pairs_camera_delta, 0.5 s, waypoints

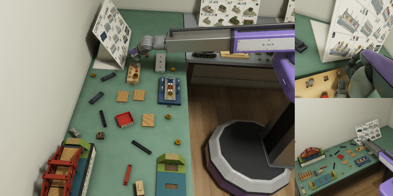R -80 -207 1426, -2 67 74, -59 -60 54, 7, tips 18 29 104, 18 66 105, 6 36 87, -9 31 78, -18 32 70. Base. Camera 975, 2 -66 -75

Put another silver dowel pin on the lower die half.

position x=-11 y=-5 z=+6 rotation rx=+0.8 ry=+3.0 rz=+4.0 grip=-1 thumb thumb_x=+0 thumb_y=+0 thumb_z=+1 index index_x=+0 index_y=+0 index_z=+0 middle middle_x=+0 middle_y=+0 middle_z=+0 ring ring_x=+0 ring_y=+0 ring_z=+0 little little_x=+0 little_y=+0 little_z=+0 | base forward=+0 left=+0 turn_left=+0.0
